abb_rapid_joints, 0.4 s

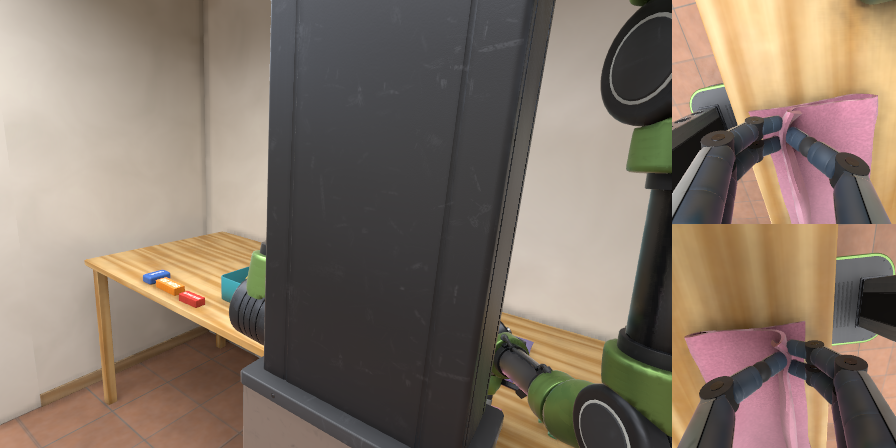R joints -39 -13 95 -28 -54 -130, 370 -41 37, -4 0 -100, -100 0 4, 0, tips 0 -6 141, 12 10 145, -12 9 145. L joints -4 -21 101 11 -43 162, 370 189 37, -3 1 -100, 96 -28 -3, 1, tips 0 9 143, 12 -9 144, -12 -8 144. Torso joints 760. Base. Camera -430 -157 636, 81 54 -23, 56 -82 6
T_ROB_R: MoveAbsJ [-38.5,-12.6,94.7,-28.3,-54.3,-130.2], vmax, fine, tool0;
T_ROB_R: g_MoveTo 0.0;
T_ROB_R: Set_thumb [0.0,-5.5,140.7];
T_ROB_R: Set_index [11.5,10.1,144.9];
T_ROB_R: Set_middle [-11.5,9.3,144.6];
T_ROB_L: MoveAbsJ [-3.6,-21.4,101.5,11.2,-43.2,161.9], vmax, fine, tool0;
T_ROB_L: g_MoveTo 0.6;
T_ROB_L: Set_thumb [0.0,9.2,143.2];
T_ROB_L: Set_index [11.5,-9.1,144.5];
T_ROB_L: Set_middle [-11.5,-7.9,143.9];
Set_torso [759.9];
Set_base [0.0,0.0,0.0];

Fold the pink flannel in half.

T_ROB_R: MoveAbsJ [-39.3,-13.2,94.3,-29.0,-53.9,-128.7], vmax, fine, tool0;
T_ROB_R: g_MoveTo 22.8;
T_ROB_R: Set_thumb [0.0,-21.4,146.0];
T_ROB_R: Set_index [11.5,19.6,147.1];
T_ROB_R: Set_middle [-11.5,20.3,147.0];
T_ROB_L: MoveAbsJ [-3.8,-22.2,101.1,11.3,-42.0,161.8], vmax, fine, tool0;
T_ROB_L: g_MoveTo 21.4;
T_ROB_L: Set_thumb [0.0,20.9,145.8];
T_ROB_L: Set_index [11.5,-19.7,146.8];
T_ROB_L: Set_middle [-11.5,-19.4,147.2];
Set_base [0.0,0.1,0.0];
